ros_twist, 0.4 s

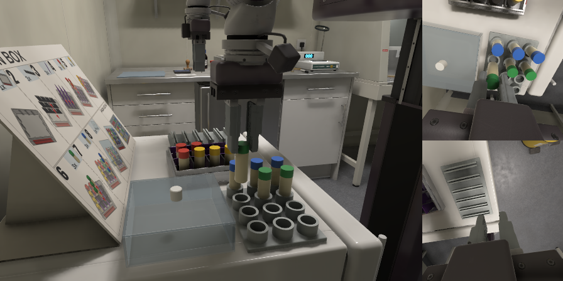R 450 -210 202, 0 0 -100, 1 -100 0, 22. L 450 215 124, 1 1 -100, -100 0 -1, 21. Base. Camera 577 602 276, -18 -92 -34, -98 20 0

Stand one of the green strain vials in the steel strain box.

right_twist: {linear: {x: 0.000, y: 0.001, z: 0.000}, angular: {x: 0.00, y: 0.00, z: 0.00}}
right_gripper: {position: 0.022}
left_twist: {linear: {x: 0.050, y: -0.158, z: 0.050}, angular: {x: 0.00, y: -0.01, z: 0.06}}
left_gripper: {position: 0.017}
cmd_vel: {linear: {x: 0.000, y: 0.000}, angular: {z: 0.000}}
